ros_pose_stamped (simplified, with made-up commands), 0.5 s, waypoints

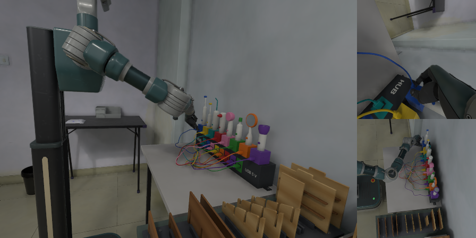R 641 128 119, 68 -14 -72, -2 98 -20, 0, tips 19 39 124, 17 59 126, 7 45 62, -10 43 56, -22 42 51. Base. Camera 153 -821 355, 35 92 -17, 94 -34 6
pose: {position: {x: 0.6413, y: 0.1282, z: 0.1191}, orientation: {x: -0.046, y: 0.927, z: -0.092, w: 0.360}}
gripper: {position: 0.0000}
thumb: {thumb_x: 0.0186, thumb_y: 0.0392, thumb_z: 0.1240}
index: {index_x: 0.0170, index_y: 0.0588, index_z: 0.1260}
middle: {middle_x: 0.0066, middle_y: 0.0449, middle_z: 0.0624}
ring: {ring_x: -0.0104, ring_y: 0.0427, ring_z: 0.0562}
little: {little_x: -0.0218, little_y: 0.0418, little_z: 0.0511}
base: {forward: 0.0000, left: 0.0000, turn_left: 0.000}

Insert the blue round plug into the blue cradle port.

pose: {position: {x: 0.6563, y: 0.1207, z: 0.1207}, orientation: {x: -0.066, y: 0.906, z: -0.082, w: 0.410}}
thumb: {thumb_x: 0.0189, thumb_y: 0.0667, thumb_z: 0.1108}
index: {index_x: 0.0211, index_y: 0.0286, index_z: 0.1109}
middle: {middle_x: 0.0066, middle_y: 0.0449, middle_z: 0.0623}
ring: {ring_x: -0.0107, ring_y: 0.0430, ring_z: 0.0565}
little: {little_x: -0.0213, little_y: 0.0419, little_z: 0.0510}
base: {forward: 0.0003, left: 0.0000, turn_left: -0.001}
